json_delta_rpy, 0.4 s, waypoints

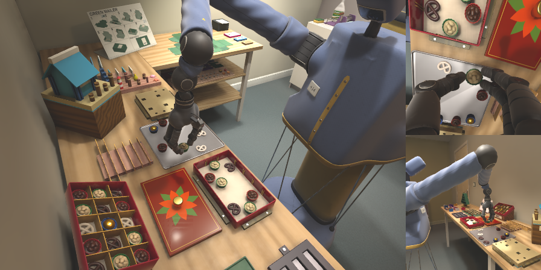R 696 -18 83, 1 -1 -100, 92 38 0, 31, tips 0 -28 177, 15 25 178, -15 25 178. Base. Camera 855 599 674, -26 -71 -65, -95 31 5

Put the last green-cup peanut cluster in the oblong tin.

{"arm": {"position": {"x": -81.3, "y": 124.7, "z": -4.6}, "rotation": {"roll": 0.4, "pitch": 0.4, "yaw": 8.7}, "grip": 0.10, "thumb": {"thumb_x": 0.0, "thumb_y": 6.2, "thumb_z": -1.8}, "index": {"index_x": 0.0, "index_y": -5.0, "index_z": -1.1}, "middle": {"middle_x": 0.0, "middle_y": -4.5, "middle_z": -1.0}}}
